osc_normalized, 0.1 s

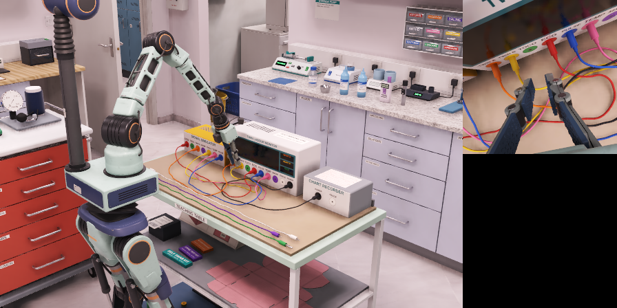R 587 20 114, 35 -3 -94, -12 -99 -1, 22. Base. Camera -982 -1633 1036, 64 68 -36, 73 -69 0

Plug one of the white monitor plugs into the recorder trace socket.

[-0.066, -0.173, -0.001, -0.003, -0.008, -0.136, 0.69, 0.000, 0.000, 0.000]
